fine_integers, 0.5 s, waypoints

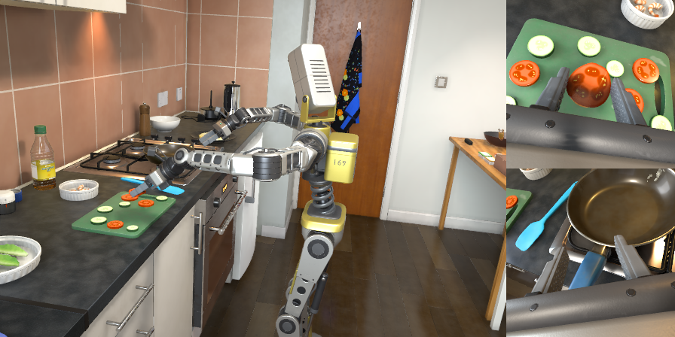R 540 -86 151, 70 44 -56, 53 -85 0, 60. L 573 456 95, 79 7 -61, 8 -100 -2, 54. Base. Camera -114 1731 618, 22 -93 -29, -97 -24 6
54026,-8638,15090,-24631,-7039,-13134,6044,57321,45560,9531,-27781,-944,-13572,5446,0,0,0

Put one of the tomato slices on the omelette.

54029,-8653,15085,-24630,-7039,-13134,6044,58858,35867,23482,-30465,6678,-10193,5435,28,-4,-3
